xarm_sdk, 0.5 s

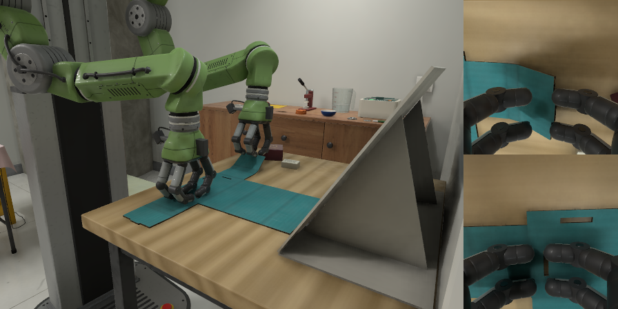R 435 -4 -3, 0 2 -100, -11 99 2, 8, tips 18 -13 127, 18 11 128, -18 11 128, -18 -12 128. L 403 248 32, 2 -13 -99, -11 99 -13, 17, tips 18 17 131, 18 -16 130, -18 -16 131, -18 17 131. Base. Camera 891 -385 262, -64 72 -27, 75 66 1
right.set_servo_cartesian([435.2, -4.4, -2.7, 179.1, 0.3, -173.7])
right.set_gripper_position(52)
right.move_thumb(18.5, -12.8, 127.4)
right.move_index(18.4, 10.9, 127.7)
right.move_middle(-18.4, 11.3, 127.9)
right.move_ring(-18.4, -12.0, 127.6)
left.set_servo_cartesian([403.5, 247.5, 31.7, -172.5, 0.3, -173.5])
left.set_gripper_position(114)
left.move_thumb(18.4, 17.0, 131.0)
left.move_index(18.4, -15.9, 130.3)
left.move_middle(-18.4, -15.8, 130.9)
left.move_ring(-18.4, 16.9, 130.9)
base.move(0.0, 0.0, 0.0)

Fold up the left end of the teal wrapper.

right.set_servo_cartesian([433.1, -6.4, -10.0, 179.0, -0.1, -173.6])
right.set_gripper_position(91)
right.move_thumb(18.4, -14.7, 129.9)
right.move_index(18.4, 14.2, 130.2)
right.move_middle(-18.4, 14.4, 130.1)
right.move_ring(-18.4, -14.0, 129.7)
left.set_servo_cartesian([405.1, 231.1, 40.4, -172.0, 0.1, -173.6])
left.set_gripper_position(77)
left.move_thumb(18.4, 11.4, 128.4)
left.move_index(18.4, -16.0, 130.2)
left.move_middle(-18.4, -15.4, 130.3)
left.move_ring(-18.4, 11.5, 128.9)
base.move(-0.1, 0.0, 0.0)
